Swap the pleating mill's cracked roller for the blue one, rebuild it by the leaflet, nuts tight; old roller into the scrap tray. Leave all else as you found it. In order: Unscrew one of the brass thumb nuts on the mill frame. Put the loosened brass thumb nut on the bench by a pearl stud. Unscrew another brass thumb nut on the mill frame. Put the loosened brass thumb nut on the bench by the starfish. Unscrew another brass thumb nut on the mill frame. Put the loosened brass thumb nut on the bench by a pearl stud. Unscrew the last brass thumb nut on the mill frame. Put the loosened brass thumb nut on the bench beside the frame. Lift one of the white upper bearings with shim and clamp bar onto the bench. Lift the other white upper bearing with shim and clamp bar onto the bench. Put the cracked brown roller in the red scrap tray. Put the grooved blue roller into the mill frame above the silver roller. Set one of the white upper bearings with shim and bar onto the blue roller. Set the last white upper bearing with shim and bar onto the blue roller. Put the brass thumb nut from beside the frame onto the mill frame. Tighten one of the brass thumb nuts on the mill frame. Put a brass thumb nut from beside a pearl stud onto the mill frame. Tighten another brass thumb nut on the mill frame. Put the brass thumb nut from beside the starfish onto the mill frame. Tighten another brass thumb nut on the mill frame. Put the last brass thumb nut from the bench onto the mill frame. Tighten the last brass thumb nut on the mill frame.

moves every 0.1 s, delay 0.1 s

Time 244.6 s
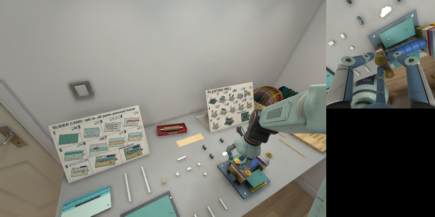C537 R587635328500600500588500453036t500474646i522513646m477513646e559517267

R500500500500448500500
R500500500500448500500
R500500500500447500500
R500500500500448499500
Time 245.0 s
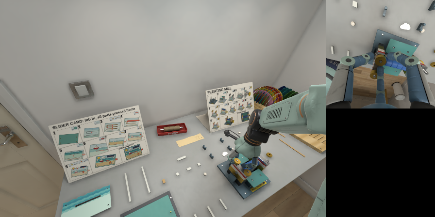C537 R587635328500600501596500529036t500474646i522513646m477513646e559517267

R501500500500448499500
R500500500499447500500
R500500501499447500500
R500500501500448499500
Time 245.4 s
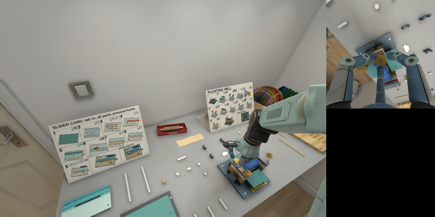C537 R587635328500600500538500593036t500474646i522513646m477513646e559517267

R500500500500447499500
R500500499500448500500
R500500500500448500500
R500500500500447499500
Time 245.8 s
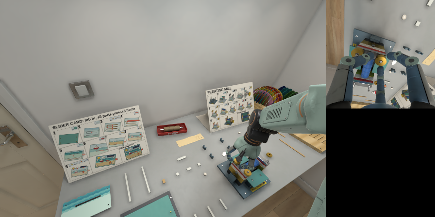C537 R587635328500600500470500595036t500474646i522513646m477513646e559517267

R500500500500448499500
R500500500499448500500
R500500500499447500500
R500500500500447499500
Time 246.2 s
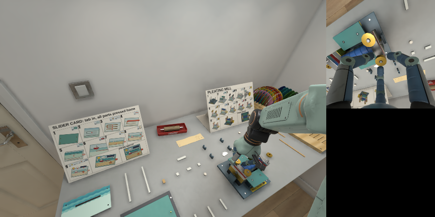C537 R587635328500600500407500536036t500474646i522513646m477513646e559517267

R500500500500448499500
R500500500500447500500
R500500500500448500500
R500500500500447500500
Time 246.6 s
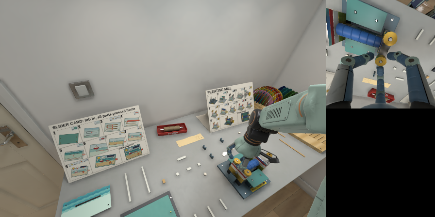C537 R587635328500600500405500468036t500474646i522513646m477513646e559517267

R500500500500452499500
R500500500500469499500
R500500500500489500500
hold
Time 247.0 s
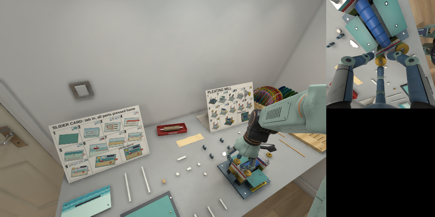C537 R587635328500600500437500422036t500474646i522513646m477513646e559517267

hold
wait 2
R500501500
hold
hold
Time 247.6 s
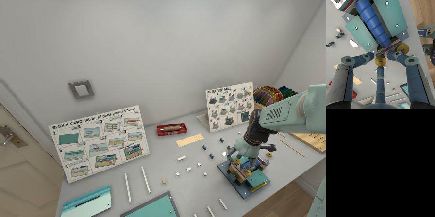C537 R587635328500600500437500422036t500474646i522513646m477513646e559517267

hold
Rt500510500i491495500m509495500
R500500500500501500500t500503499i496498499m504498499
Rt500503500i497498500m503499500
R500500500500502500500i498499500
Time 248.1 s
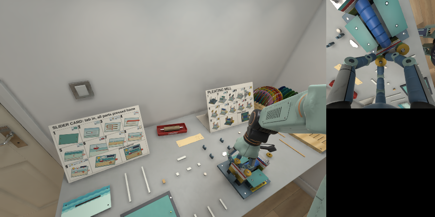C537 R587635328500600500436500423026t500479646i518510646m482510646e559517267

R500500500500505500500t500506499i494496498m507496498
R500500500500509500500t500510496i488493494m512493494
R500500500500518500500t500507497i492496496m508495496
R500500500500529500500t500507497i490495496m509494496
